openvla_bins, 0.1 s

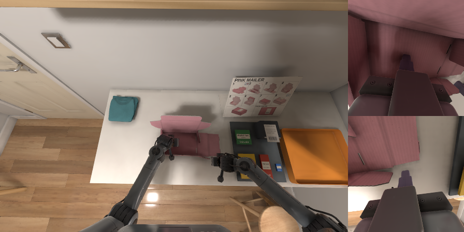R 263 280 856, 1 24 97, 100 3 -2, 0. L 7 181 913, 26 21 94, 96 -4 -26, 0. Base. Head 0 69. Camera 933, 0 -36 -93

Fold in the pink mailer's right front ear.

116 136 128 128 128 128 0 128 128 128 128 128 128 1 128 128 128 128 128
